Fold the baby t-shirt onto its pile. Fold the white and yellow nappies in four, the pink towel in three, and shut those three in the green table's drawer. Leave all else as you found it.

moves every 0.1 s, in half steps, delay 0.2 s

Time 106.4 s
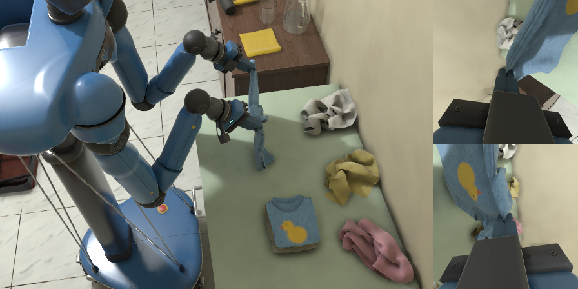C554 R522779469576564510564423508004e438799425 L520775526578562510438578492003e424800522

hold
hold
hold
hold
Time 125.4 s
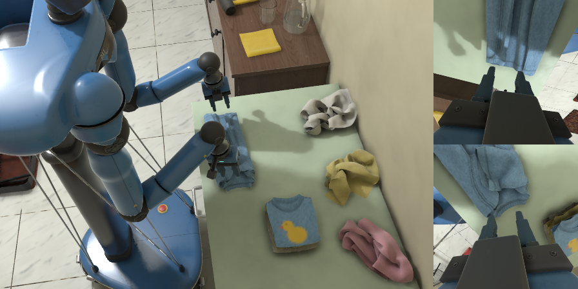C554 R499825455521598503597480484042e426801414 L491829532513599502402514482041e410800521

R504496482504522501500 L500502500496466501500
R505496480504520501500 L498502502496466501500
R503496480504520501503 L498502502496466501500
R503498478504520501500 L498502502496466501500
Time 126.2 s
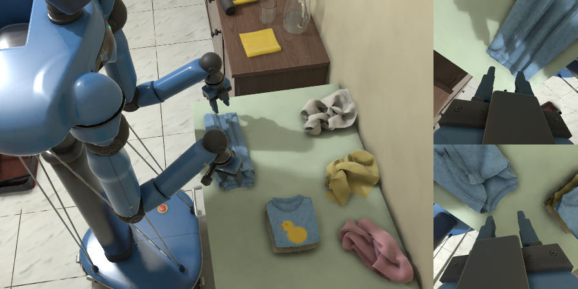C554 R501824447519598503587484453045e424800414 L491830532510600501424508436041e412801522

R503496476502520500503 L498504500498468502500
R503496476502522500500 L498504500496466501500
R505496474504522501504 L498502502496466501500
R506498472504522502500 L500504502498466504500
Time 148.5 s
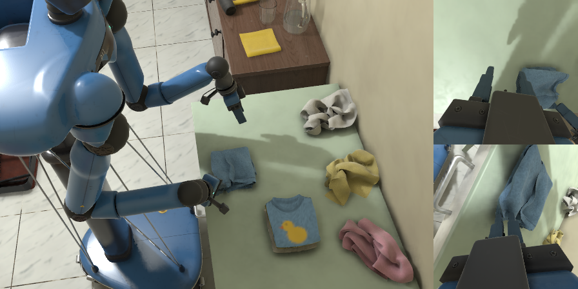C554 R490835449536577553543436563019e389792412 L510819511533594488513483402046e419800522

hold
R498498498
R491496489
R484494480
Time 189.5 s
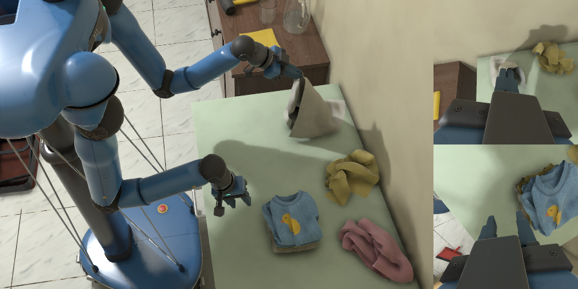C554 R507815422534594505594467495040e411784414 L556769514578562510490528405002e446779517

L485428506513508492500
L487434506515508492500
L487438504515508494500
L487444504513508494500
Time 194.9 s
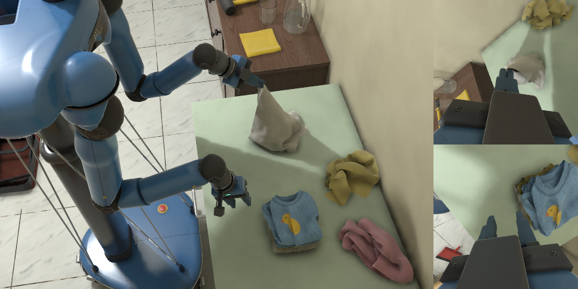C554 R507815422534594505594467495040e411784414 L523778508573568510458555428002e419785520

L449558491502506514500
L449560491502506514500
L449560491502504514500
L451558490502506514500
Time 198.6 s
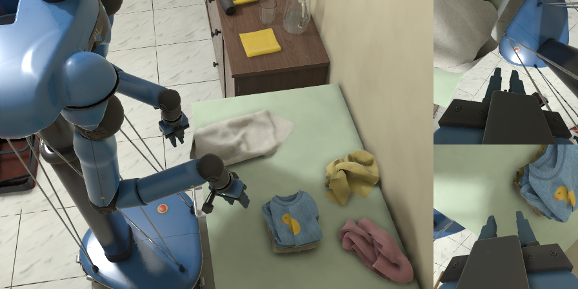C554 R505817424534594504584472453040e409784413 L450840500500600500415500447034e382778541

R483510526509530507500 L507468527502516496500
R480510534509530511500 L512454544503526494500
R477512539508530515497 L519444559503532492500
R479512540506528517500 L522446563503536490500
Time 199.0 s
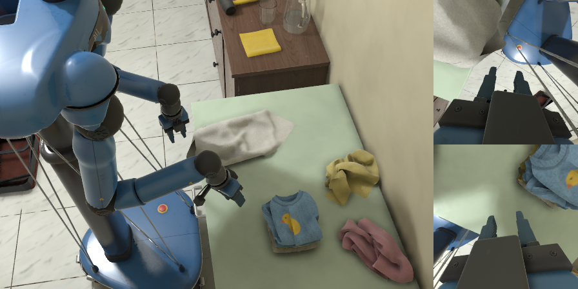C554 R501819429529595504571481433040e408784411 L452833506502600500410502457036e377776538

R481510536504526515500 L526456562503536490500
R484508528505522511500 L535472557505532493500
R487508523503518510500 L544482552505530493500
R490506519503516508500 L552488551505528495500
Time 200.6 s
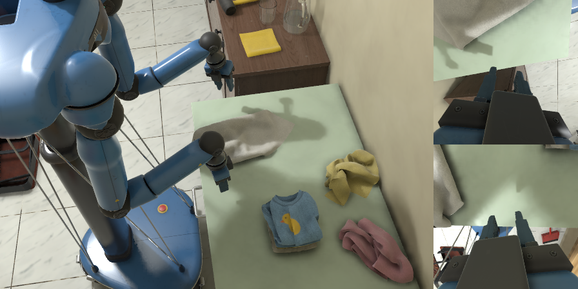C554 R491825446509600501534498406037e417785410 L497819548520598503409517538036e412786522

L498498500500500498500
hold
R500500502 L504500497500502500503
R500502512500502502500 L528506487502506502500
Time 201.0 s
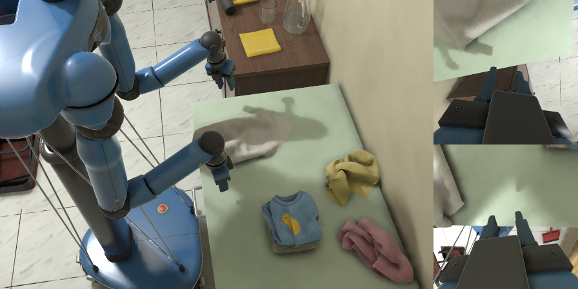C554 R491825445509600501534498406037e417785410 L497819548521598503409518539036e413786522

R503504525 L551510476503510504500
R504506531499502504500 L564510470503514504500
R504506533499502506500 L571510469503516504503
R504506535499502506500 L575512467503516504500
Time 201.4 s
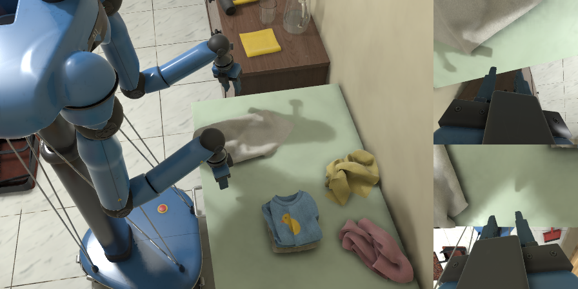C554 R491826449508600501533499405037e419785410 L505820544518598503411515544039e418785523

R503506537499502504500 L577512466503514504500
R503506539499502504500 L577512464503514504500
R503506539501500504500 L577512464503514504500
R503506537501500504500 L575514463503512504500
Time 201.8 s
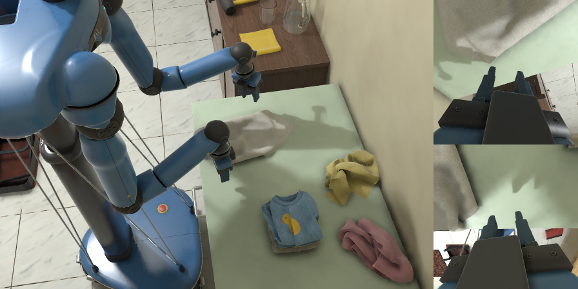C554 R492827458503600500531499405037e426786414 L524824536515599505417510556039e438782524

R503508537499502504500 L571516465501510504500
R501510536 L567518466499506504500
R501512536500500502500 L563522468499504504500
R501520538 L559532467499502506500
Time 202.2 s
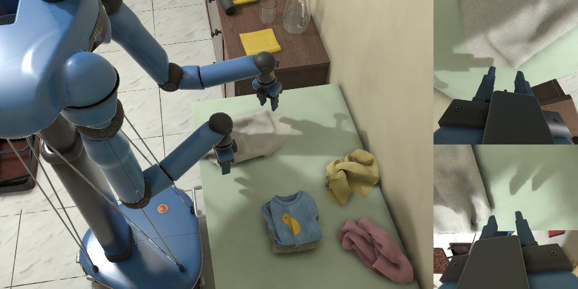C554 R493829465501600500530500405037e430785417 L538827529511599505421506562039e450778523

R501532538 L554542469499500508500
R502536534 L550546472499500508500
R500534528 L539542477499500506500
R500522516 L522524487
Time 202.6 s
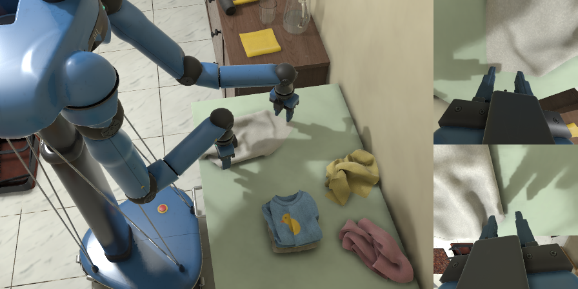C554 R493836474500600499530499405037e434785422 L552837521504600505422500562039e470766520

R499506506
L498500500
hold
hold
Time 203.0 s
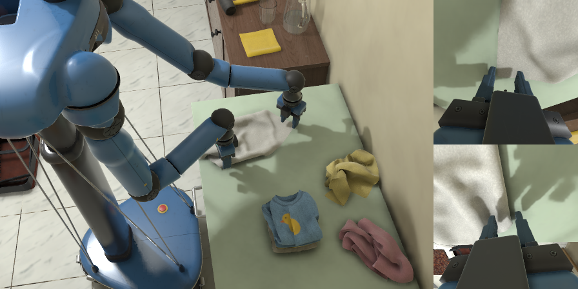C554 R494839477500600500530500405037e435785423 L555840519503600505422500562039e475761519

hold
R502512500 L506508501498500504500
R500522500 L508514501495500505500
R500516500 L504508501
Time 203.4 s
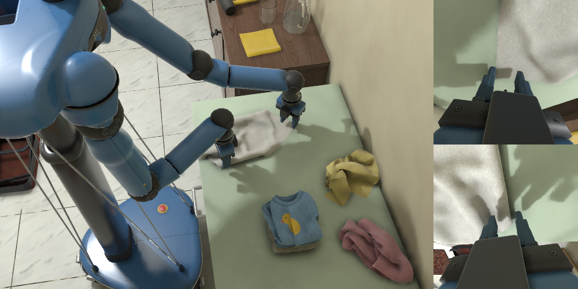C554 R494840477500600500530500405037e435785423 L555841519502600504422499562039e477760520

hold
hold
hold
L500500498
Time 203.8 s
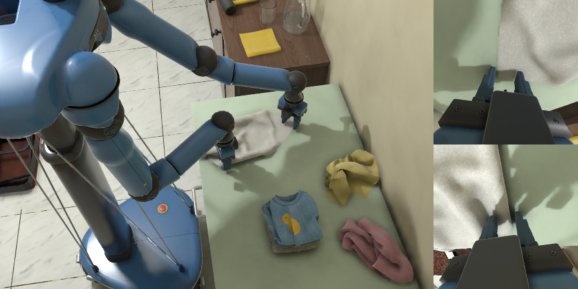C554 R494842477500600500530500405037e435785422 L556842519501600502422499562039e479758520

hold
R500504500 L500502500
R500508500 L500508500
R498510500 L498510500
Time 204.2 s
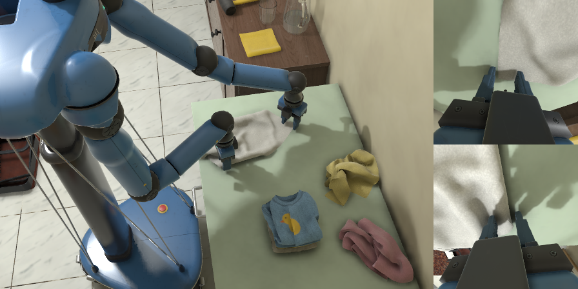C554 R494842477500600500530500405037e435785422 L556842519501600502422499562039e479757520

R500508500 L500508500
R500506500 L500506500
L500502500
R498504500 L498504502500500500497
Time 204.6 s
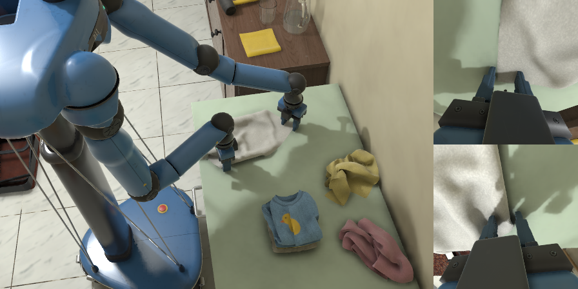C554 R494844477500600500530500405037e435785422 L556844519501600502422499562039e480756520

hold
R498504502500500500493 L496504501500500500491
R497504506 L494504503
R497504508500500502485 L493504505498500500490
R497504508 L493504507498500500490
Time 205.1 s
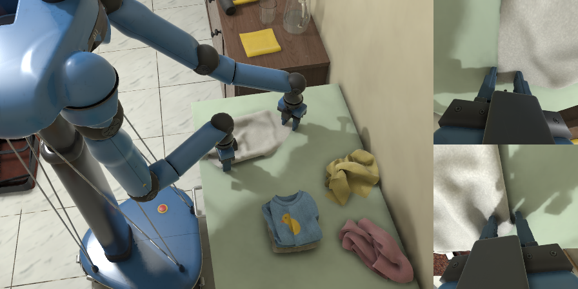C554 R494844477500600500530500405037e435785422 L555844519501600503422499562030e480756520

R497504508498500500476 L493504505500500500492
R497504506 L491504507
R497504506500500500493 L491504505500500500495
R497504508 L493504505
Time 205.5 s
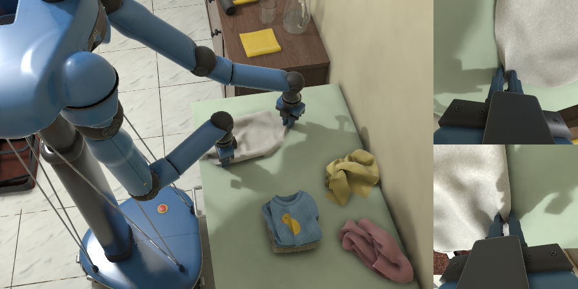C554 R493844479500600500530500405013e435785423 L554844520501600502422500562012e477759521

R497504506 L493504505500500500495
R497504506 L493504507
hold
hold
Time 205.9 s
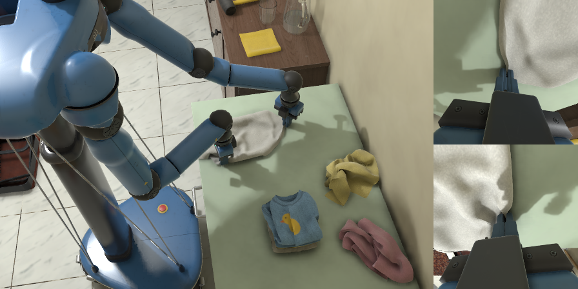C554 R493844480500600501530500405005e436785424 L553844521502600502422500562002e476761521

hold
L498504502
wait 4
R502480498501498496500 L498480504501498496500
R505456495501494490500 L497456508499496492500
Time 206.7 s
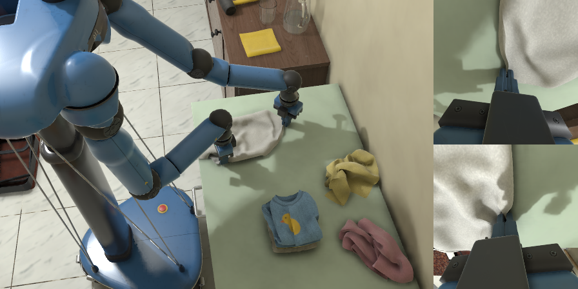C554 R492844481500600500530500405005e436785424 L552844521502600502422500562002e475761521

R505444491500490486500 L497444508500496488500
R508442487500490486500 L497440508500496488500
R512444487500488484500 L497442510500494488500
R516448486500486484500 L498446512500492486500
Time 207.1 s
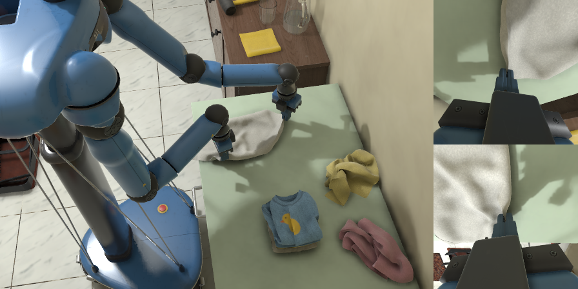C554 R494834479508600501536498407004e434785422 L552835523508600502420506560002e468767522

R520450484500482484500 L498450514500490484500
R524450483498478482500 L498450518500488482500
R527452481496478481500 L495452520500488482500
R528452483494476481500 L493452519501488480500
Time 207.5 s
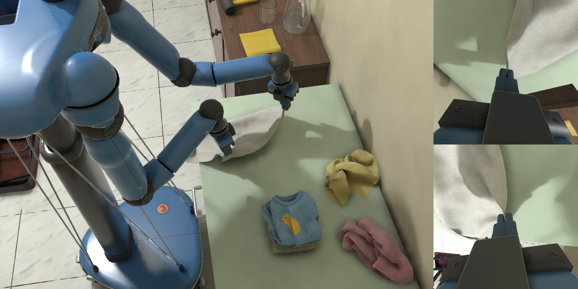C554 R497822476520598503546493412004e431785419 L552823526520598502418515555002e461772523

R530452484495474479500 L493452519499486480500
R533452482493474479500 L495452520497486479500
R535450482493476479500 L495450520496486481500
R534450484493476479500 L493450519496486481500
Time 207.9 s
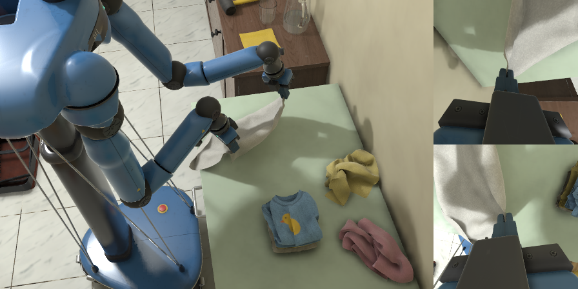C554 R504812472534594505560482422004e430785418 L550812530534594505416528546002e454776524

R536450486490476481500 L494450517496486481500
R538448487488476480500 L494450515496486481500
R542448487488476480500 L494448515494486481500
R548448488486474480500 L494448517494486481500
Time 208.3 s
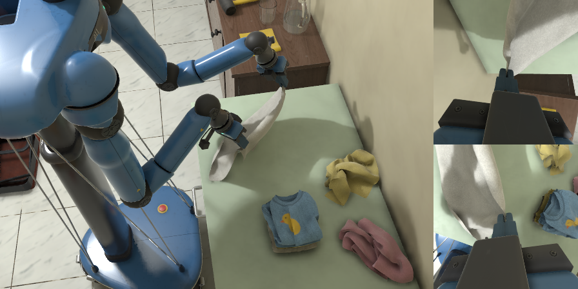C554 R513799468548587507571466438004e431785418 L549799534548587506417543535002e447779525

R550448488484474480500 L494448517494486481500
R550446490484476480500 L492448515492486481500
R552446491484476480500 L492446513492486481500
R551444493484478480500 L493444511492488481500
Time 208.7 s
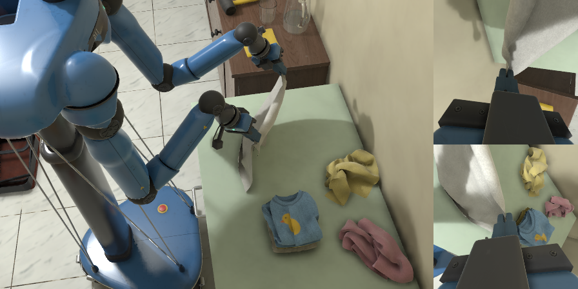C554 R524788466559580508575449457004e435785421 L547788538559580508421556524002e443780525

R549442494484480480500 L493444509492488483500
R549440494484480480500 L495442507492488483500
R547436496484482482500 L497436506492490483500
R547432498486486482500 L498432504490490483500
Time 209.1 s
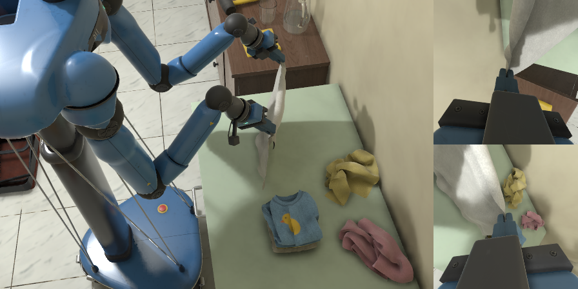C554 R535775464569572510572434477004e442784425 L546775540569572509428568513002e442781526

R549426498486486482500 L498428504490490483500
R548424500486486482500 L498424504492492483500
R546426500486488482500 L498424502492492485500
R542428499486490484500 L496428501492492485500
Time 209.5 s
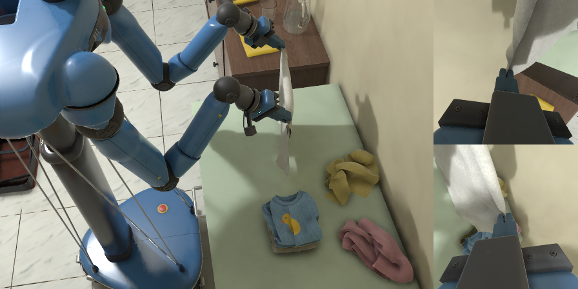C554 R545759464577563510564423492004e453780430 L545759541577563510437577503002e445780527

R536436499486490486500 L498436502492492487500
R530448500488490486500 L498448502491492489500
R518470500493494491500 L498470500
R504488501498498498500 L498492500498498498500
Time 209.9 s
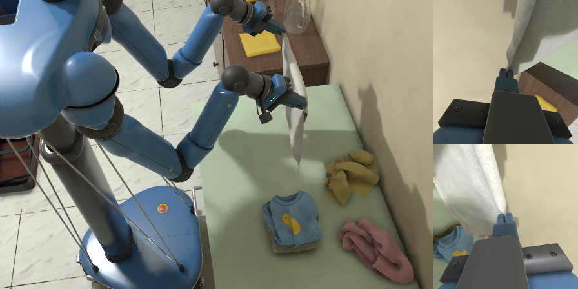C554 R554745464583555511555417506004e462776434 L545745541583555511445583494002e450778528

L500498500
hold
R500500500
hold
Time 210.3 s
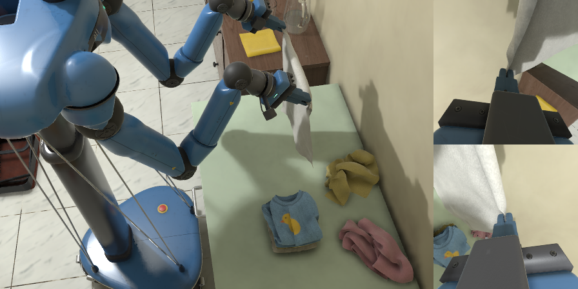C554 R554744464583555511554416507004e463776434 L544744541583555511446584493002e450777528

hold
hold
hold
hold
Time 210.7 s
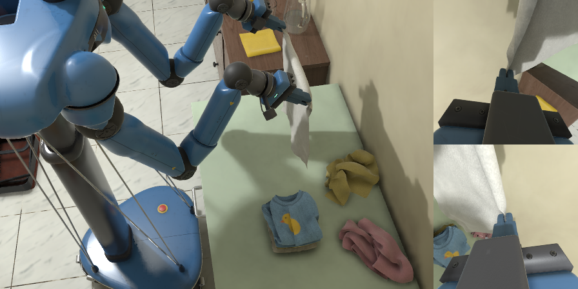C554 R555744464583555511554416507004e463776434 L545744541583555511446584493002e450777528

hold
hold
hold
hold
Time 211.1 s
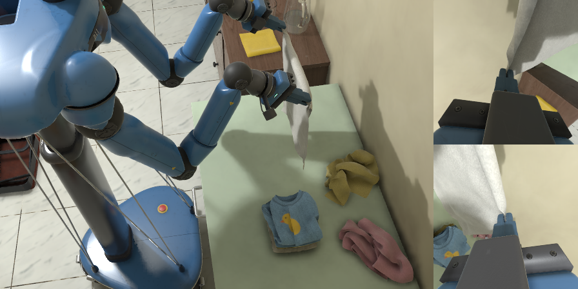C554 R555744464583555511554416507004e463776434 L544744541583555511446584493002e450777528

hold
hold
hold
hold
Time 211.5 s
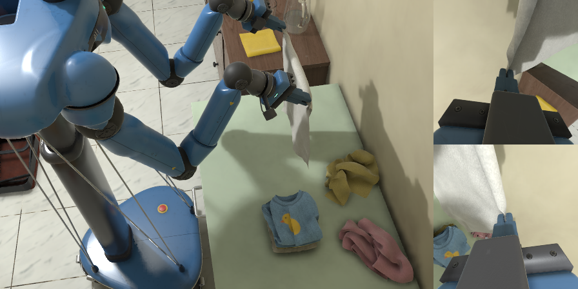C554 R555744464583555511554416507004e463776434 L544744541583555511446584493002e450777528

hold
hold
hold
hold
hold
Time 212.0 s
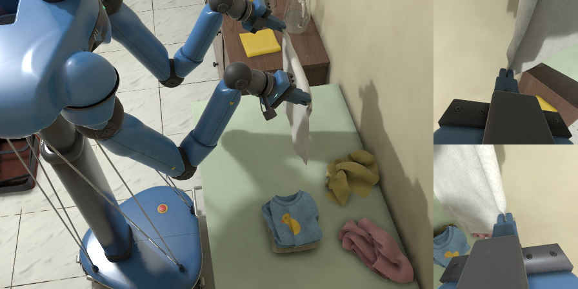C554 R555744464583555511554416507004e463776434 L544744541583555511446584493002e450777528

hold
R518508518494496499500 L506508515496498499500
R539516539490492499500 L512514532490494499500
R552518553488492500500 L514520544486492500500
R557518558486492500500 L518520549486492500500
R557520560486492498500 L518520549488490498500
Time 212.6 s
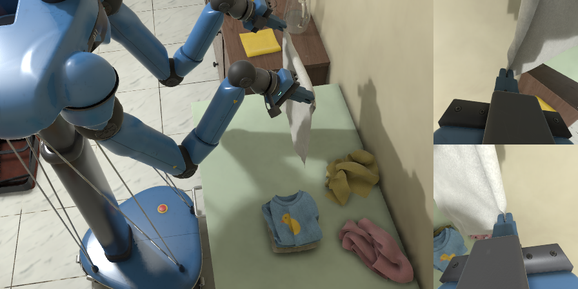C554 R559746468583555511554416511004e465774436 L546746544583555511446583489002e450778529

R555522558488492498500 L516520546490490499500
R550522551490492501500 L515522542490492501500
R543522544492492501500 L514522536490494501500
R532524534494494501500 L509524527494496501500
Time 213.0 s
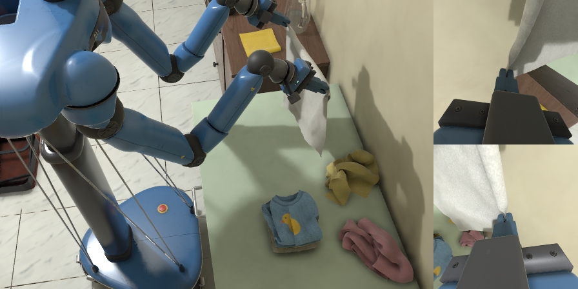C554 R573751482582556510553418524004e473768444 L550751556582556511447582476002e450777534

R521528523496496501500 L504528517496498501500
R507532509498498502500 L499532508498498504500
R494534499499500504500 L494534499499498504500
R489536494499500506500 L489536494499500506500
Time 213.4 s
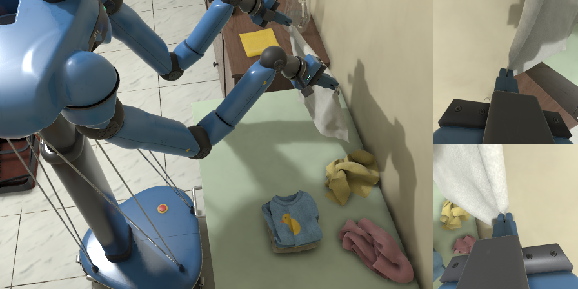C554 R579757489581558511553420530004e474766445 L552757562581558510447580471002e449777535

R485538492499500508500 L483538492499500508500
R481540491499500508500 L479538491499500508500
R475540491499500506500 L475538491499500506500
R467536488499500506500 L469536490499500506500
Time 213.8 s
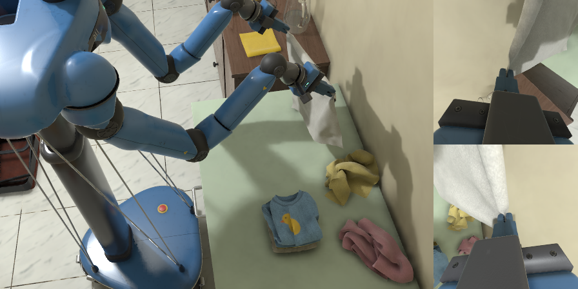C554 R577765487578562510557423530004e471769443 L549766560578562510443577470002e444780533

R461534487499500506500 L461536487499500506500
R460536485499500506500 L458536484499500506500
R460538483499500506500 L458538482499500506500
R460538485499500508500 L460538485499500508500
